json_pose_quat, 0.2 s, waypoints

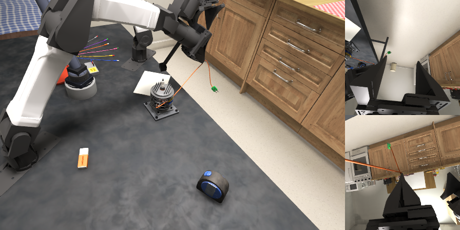R 353 234 117, 54 64 -55, -76 65 1, 0. L 278 426 146, 44 -27 -86, 54 84 1, 75. Camera 518 -475 533, -24 68 -69, 91 41 8
{"right": {"position": [0.353, 0.234, 0.117], "rotation": [0.428, -0.367, 0.801, 0.201], "gripper": 0.000}, "left": {"position": [0.278, 0.426, 0.146], "rotation": [0.258, 0.270, 0.925, -0.070], "gripper": 0.075}}

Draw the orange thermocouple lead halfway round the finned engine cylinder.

{"right": {"rotation": [0.428, -0.366, 0.802, 0.201]}}
